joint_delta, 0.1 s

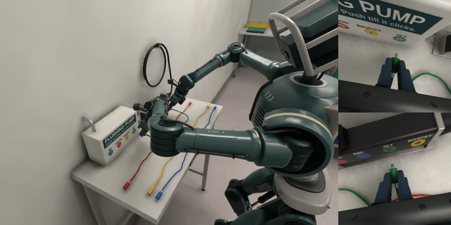R joints 102 31 -120 91 70 -52 71, 599 -158 908, 50 1 -86, 0 -100 0, 13. L joints 93 26 -106 86 66 -63 70, 604 105 909, 49 0 -87, 0 -100 0, 13. Torso joints 380. Base. Camera 138 697 1508, 40 -74 -55, -88 -47 -1

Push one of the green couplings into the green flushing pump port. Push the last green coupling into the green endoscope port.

R502484493460529516465487 L496485505457513507470487 T498 B500500500
